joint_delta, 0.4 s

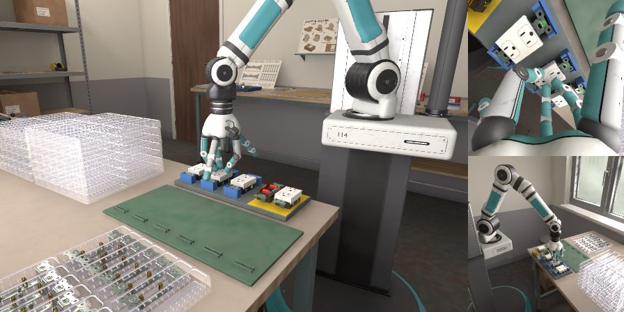R joints 48 21 120 0 39 50, 360 -333 814, 0 0 -100, -14 -99 0, 19, tips 0 -18 147, 110 -36 132, 10 14 147, -10 14 147, -113 -37 128. Torso joints 572. Base. Camera 1071 61 1103, -85 -43 -30, -45 89 0

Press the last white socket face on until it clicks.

R427450569500481573501t500499500i503499497m500499500r499501500l500500500
